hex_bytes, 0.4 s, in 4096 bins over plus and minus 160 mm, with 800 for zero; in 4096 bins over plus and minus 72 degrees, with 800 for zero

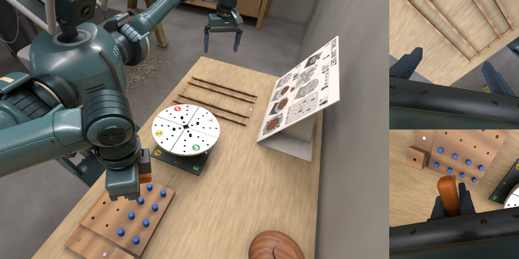R -108 424 208, -1 100 0, -19 0 98, 17. L 122 414 796, 1 100 1, -99 1 -15, 106. Base. Camera 617, 4 75 67, 100 -5 0

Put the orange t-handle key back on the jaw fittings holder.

A0448D8C27FD7F94CCFFF80080080080080080008C800800800
